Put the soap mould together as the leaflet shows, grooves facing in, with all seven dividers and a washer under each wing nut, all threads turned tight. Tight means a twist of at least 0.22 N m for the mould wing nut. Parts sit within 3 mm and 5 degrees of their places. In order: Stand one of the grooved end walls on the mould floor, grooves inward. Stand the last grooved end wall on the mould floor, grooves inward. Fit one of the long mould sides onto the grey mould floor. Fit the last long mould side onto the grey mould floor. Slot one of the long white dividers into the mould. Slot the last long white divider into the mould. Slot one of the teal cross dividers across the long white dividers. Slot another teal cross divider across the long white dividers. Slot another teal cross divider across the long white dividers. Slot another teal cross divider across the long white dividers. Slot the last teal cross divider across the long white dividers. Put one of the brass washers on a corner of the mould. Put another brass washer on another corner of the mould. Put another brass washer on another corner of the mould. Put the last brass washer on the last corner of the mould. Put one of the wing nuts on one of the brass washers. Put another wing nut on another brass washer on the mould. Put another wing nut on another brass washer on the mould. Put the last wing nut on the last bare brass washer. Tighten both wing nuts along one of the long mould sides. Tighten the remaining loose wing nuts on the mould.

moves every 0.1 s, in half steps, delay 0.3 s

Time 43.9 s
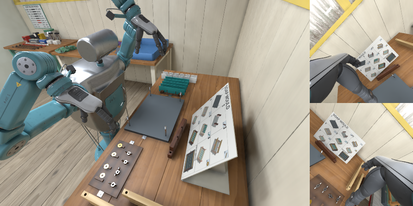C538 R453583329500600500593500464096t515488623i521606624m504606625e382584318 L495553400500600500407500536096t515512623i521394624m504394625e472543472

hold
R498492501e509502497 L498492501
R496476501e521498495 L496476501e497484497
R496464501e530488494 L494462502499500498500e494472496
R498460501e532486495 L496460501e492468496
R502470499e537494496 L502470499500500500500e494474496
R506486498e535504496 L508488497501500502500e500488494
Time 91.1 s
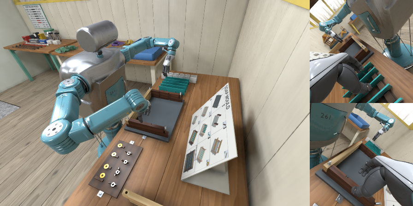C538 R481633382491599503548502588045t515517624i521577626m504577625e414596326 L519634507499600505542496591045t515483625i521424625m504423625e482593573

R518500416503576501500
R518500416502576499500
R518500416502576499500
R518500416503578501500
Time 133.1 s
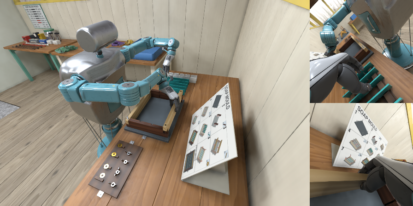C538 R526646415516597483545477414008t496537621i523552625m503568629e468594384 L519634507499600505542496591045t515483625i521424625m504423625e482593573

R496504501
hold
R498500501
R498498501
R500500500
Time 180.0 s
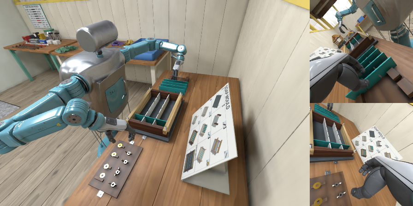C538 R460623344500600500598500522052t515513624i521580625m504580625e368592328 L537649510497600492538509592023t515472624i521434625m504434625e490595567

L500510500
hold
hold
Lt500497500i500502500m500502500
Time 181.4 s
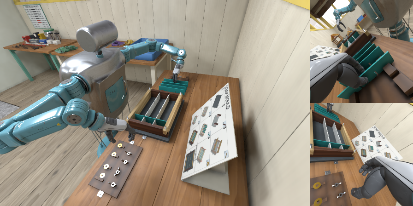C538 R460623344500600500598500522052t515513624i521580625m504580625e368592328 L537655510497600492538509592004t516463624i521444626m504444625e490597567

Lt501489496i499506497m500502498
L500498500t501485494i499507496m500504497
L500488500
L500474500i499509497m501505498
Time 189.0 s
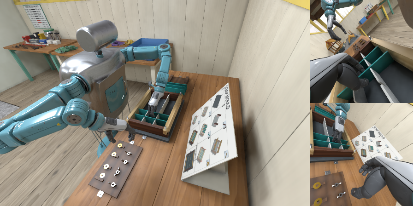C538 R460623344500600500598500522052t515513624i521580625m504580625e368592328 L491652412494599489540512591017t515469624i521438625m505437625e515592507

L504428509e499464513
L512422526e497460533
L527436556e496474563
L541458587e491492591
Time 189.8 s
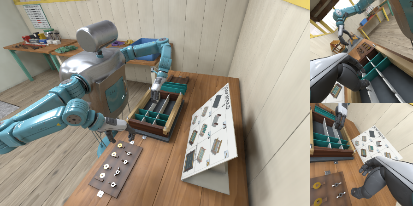C538 R460623344500600500598500522052t515513624i521580625m504580625e368592328 L499633428495599489539513591023t515472624i521434625m505434625e513585526

L554502616502500499500e459514590
L554504616e456506581
L554502616504500499500
L554502616
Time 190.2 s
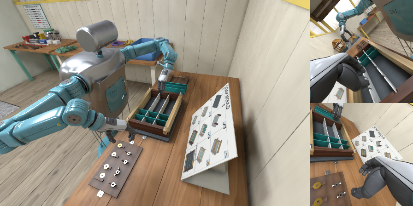C538 R460623344500600500598500522052t515513624i521580625m504580625e368592328 L510633452496599489539512592023t515472624i521434625m505434625e506589547

L556502616504498500500
L556504616
L556504616
L551516607502500499500
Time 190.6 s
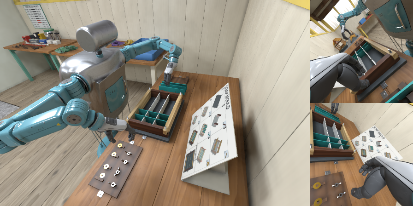C538 R460623344500600500598500522052t515513624i521580625m504580625e368592328 L521633476496599490538511592023t515472624i521434625m505434625e497591560

L541540585
L528558558
L513558529
L504544509
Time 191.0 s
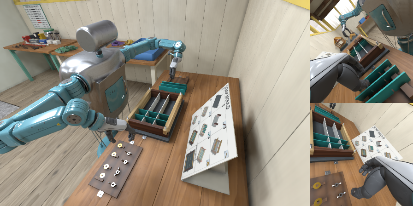C538 R460623344500600500598500522052t515513624i521580625m504580625e368592328 L531637497496599490538510592023t515472624i521434625m505434625e491593566

L501524502
hold
hold
hold
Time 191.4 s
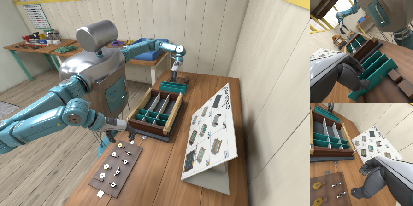C538 R460623344500600500598500522052t515513624i521580625m504580625e368592328 L533646500496600491538510592023t515472624i521434625m505434625e490595567

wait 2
L499518498502500499500e500496500
L499534498
L500542500
L500542500
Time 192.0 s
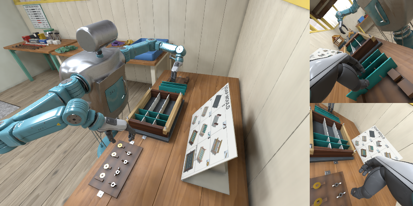C538 R460623344500600500598500522052t515513624i521580625m504580625e368592328 L533647500497600492538509592023t515472624i521434625m505434625e491595566

L500526500
L500510500
hold
hold
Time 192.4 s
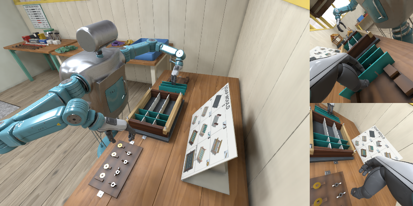C538 R460623344500600500598500522052t515513624i521580625m504580625e368592328 L533655500496600492538509592023t515472624i521434625m505434625e491597566

Lt500495500i500505500m499505500
hold
Lt500495500i500505500m500505500
Lt500496500i500506500m500505500
Lt500496500i500505500m500505500
Lt500496500i500506500m500505500
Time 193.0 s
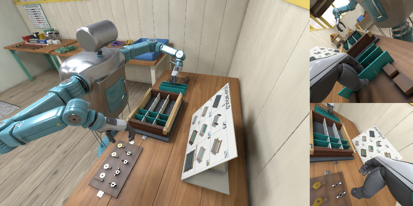C538 R460623344500600500598500522052t515513624i521580625m504580625e368592328 L533655500497600492538509592015t515468624i521438626m504438625e491597566

Lt500496500i500506500m500505500
Lt500496500i500506500m500505500
Lt500496500m500505500
Lt500496498i499504498m500501499
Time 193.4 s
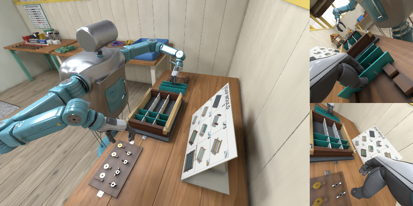C538 R460623344500600500598500522052t515513624i521580625m504580625e368592328 L533655500497600492538509592003t516463624i521445626m504445625e491597566

Lt501490496i499507497m500502498
Lt501485494i499509495m501503497
L500494500t501486495
L500482500t501486495i499510496m500504498
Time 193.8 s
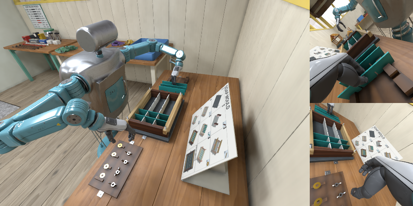C538 R460623344500600500598500522052t515513624i521580625m504580625e368592328 L533655500497600492538509592001t515463625i521447626m504447626e491597566

L500462500
L500444500
L499428498
L499416496
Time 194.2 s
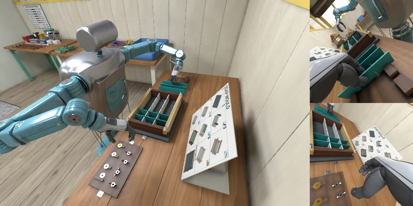C538 R460623344500600500598500522052t515513624i521580625m504580625e368592328 L533652500497600492538509592000t515461624i521447625m504447625e491596566

L490416480
L479426455e508476493
L466448427500500500500
L456474405
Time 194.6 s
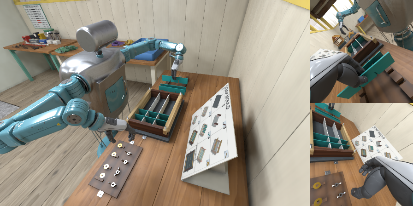C538 R460623344500600500598500522052t515513624i521580625m504580625e368592328 L533635499497600492538509592000t515461624i521448625m504447625e491593566

L448494391
L445500388
L445502388e537486452
L447502387
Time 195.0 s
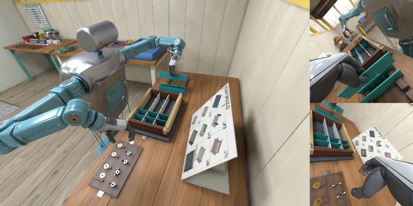C538 R460623344500600500598500522052t515513624i521580625m504580625e368593328 L524628481497600493538508592000t515461624i521448625m504447625e496590561

L446500386
L446502386
L446502386e539478417
L445500388
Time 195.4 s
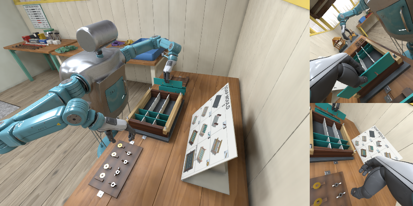C538 R460623344500600500598500522052t515513624i521580625m504580625e368592328 L514628461497600493538508592000t515461624i521448625m504447625e504587549

L449502393
L453508398
L464518422
L481530454e508502452
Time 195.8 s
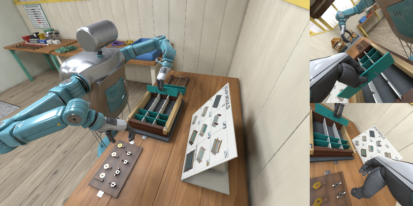C538 R460623344500600500598500522052t515513624i521580625m504580625e368592328 L502628435497600493538508592000t515461624i521448625m504447625e512583531

L493528481
L498516494
hold
hold
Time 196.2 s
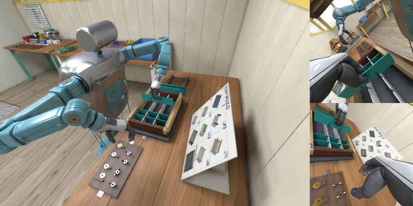C538 R460624344500600500598500522052t515513624i521580625m504580625e368592328 L497633424497600493538508592000t515461624i521448625m504447625e514583520

hold
hold
L500506500502498506500
L499512498506496511500
L499516498
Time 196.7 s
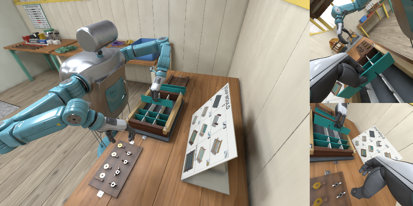C538 R460623344500600500598500522052t515513624i521580625m504580625e368592328 L496634423497600492538509592000t515461624i521448625m504447625e514583520

L499516498501498504500
L504510499
L506506498
L504504499499500496500
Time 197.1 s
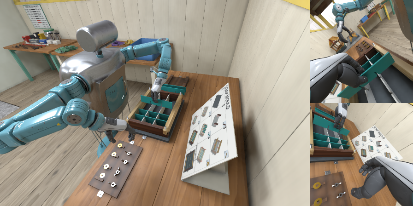C538 R460624344500600500598500522052t515513624i521580625m504580625e368592328 L496636423492600495536508593000t515461624i521448625m504447625e514585519

L498506501498500494500
L497506503497500493500
L496506501498500494500
L498504501
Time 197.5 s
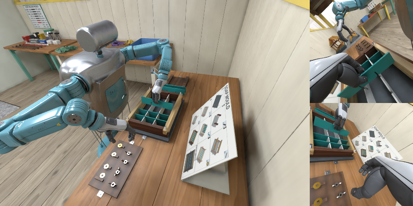C538 R460623344500600500598500522052t515513624i521580625m504580625e368592328 L497638423493600494535508593000t515461624i521448625m504447625e514586519

hold
hold
hold
hold
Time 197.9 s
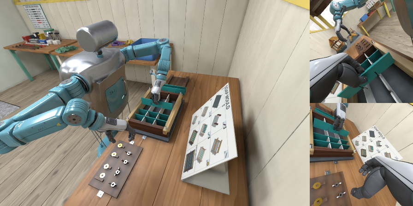C538 R460623344500600500598500522052t515513624i521580625m504580625e368592328 L496639423496600493536508593000t515461624i521448625m504447625e514585519

L500506500
L498514501
L498522501
L500526500
L500532500
L500536500e501510497
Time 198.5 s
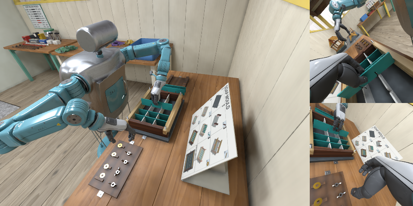C538 R460623344500600500598500522052t515513624i521580625m504580625e368592328 L496641423496600493536508593000t515461624i521448625m504447625e514587519

L500536500
L501530502
L500524500
L500518500
